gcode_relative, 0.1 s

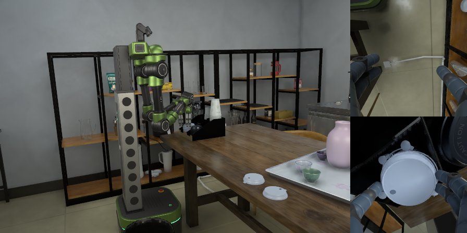R 383 -5 857, 0 0 -100, -42 -91 0, 80, tips 0 -49 146, 12 48 147, -12 48 147. L 444 390 784, 0 0 -100, 17 98 0, 88, tips 0 53 146, 12 -52 147, -12 -52 147. Base. Camera -363 -1942 1276, 31 94 -17, 95 -32 -5

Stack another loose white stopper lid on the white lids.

T1 G91 G1 X-0.3 Y1.0 Z11.8 A0.0 B0.0 C0.0 S86.9
T1 M100 (thumb) 0.0 -1.7 0.0
T1 M100 (index) 0.0 2.1 0.0
T1 M100 (middle) 0.0 2.1 0.0
T2 G91 G1 X0.0 Y0.0 Z0.0 A0.0 B0.0 C0.0 S88.7
